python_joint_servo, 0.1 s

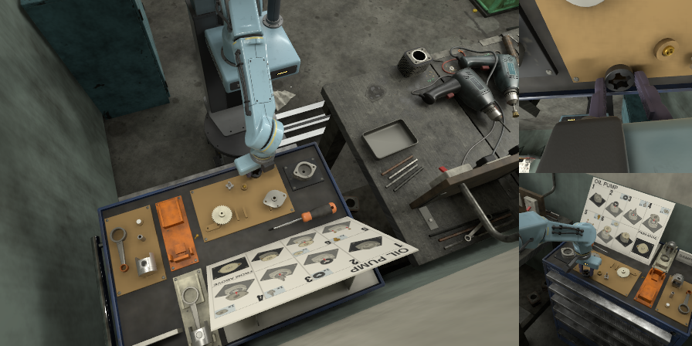R joints 18 40 9 83 -25 67 -33, 626 -133 19, 0 0 -100, 12 -99 0, 38. Torso joints 525. Base. Camera 988 -299 874, -37 17 -91, 35 94 3
arm.servo_j([0.323, 0.698, 0.152, 1.455, -0.440, 1.169, -0.579])
arm.gripper.move(0.038)
torso.move(0.525)
base.move(0.000, 0.000, 0.000)

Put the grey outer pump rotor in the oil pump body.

arm.servo_j([0.315, 0.689, 0.150, 1.442, -0.444, 1.196, -0.577])
arm.gripper.move(0.000)
